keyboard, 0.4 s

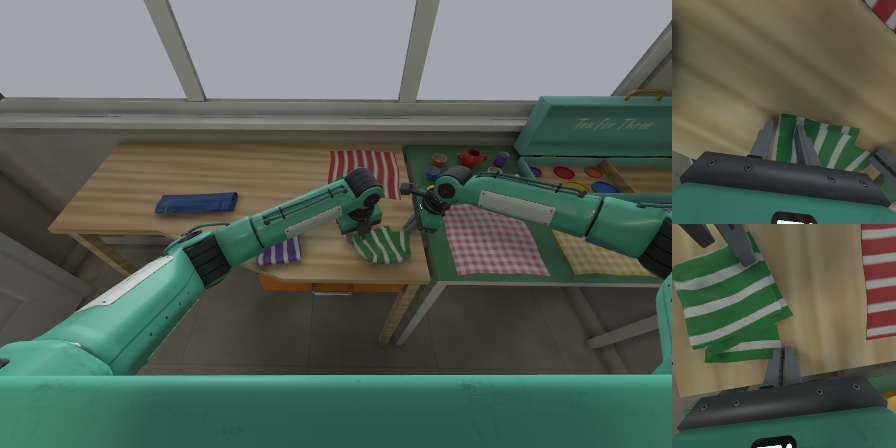R 214 639 479, -30 95 9, 0 -10 100, 4. L 58 637 446, -1 100 5, 94 0 34, 32. Base. Head 0 52. Camera 1395, 0 79 61, 100 0 0

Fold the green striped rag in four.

R> z3 L> d1 r1 w1 x16
